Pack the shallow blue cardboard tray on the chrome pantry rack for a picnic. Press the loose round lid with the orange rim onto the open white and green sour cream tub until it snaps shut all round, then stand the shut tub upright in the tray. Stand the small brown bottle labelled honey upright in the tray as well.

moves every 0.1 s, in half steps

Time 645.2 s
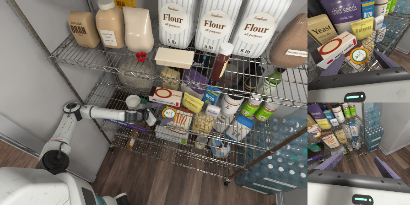C554 R545685222542566563567524430128e493688126 L508717385568558545554500416116e387677363

L535544522
L526536515500500500495
L512526508
L504514502500500500495
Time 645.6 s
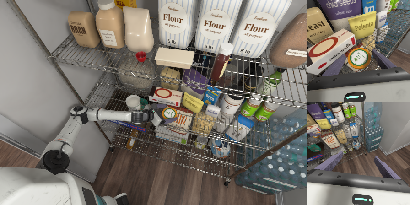C554 R545685222542566563567524430128e493688126 L513725389568558545554500416107e392683361

L501504502
L500500500500500500495
hold
L500500500500500500495
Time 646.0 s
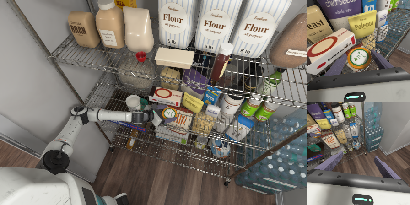C554 R545685222542566563567524430128e493688126 L513726389568558545554500416098e392683361

hold
L500496500
L495480497
L486464491500502500500
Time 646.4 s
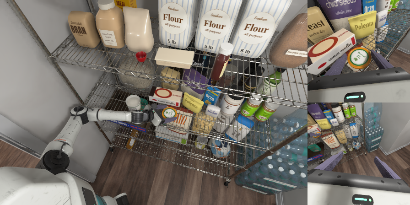C554 R545685222542566563567524430128e493688126 L513724389568558545554500416097e392682362

L459468472500506500500
L435478453500510500500
L422482444499514498500
L418482439500516500500
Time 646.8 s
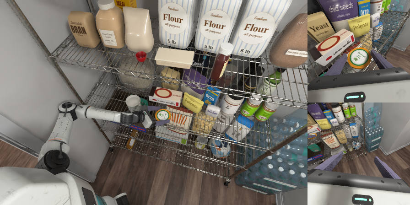C554 R545685222542566563567524430128e493688126 L503719381571557541550500413097e378672362

L420474439500516500500
L422466444498516501500
L424452449498516501500
L429438461500516500500e438368456
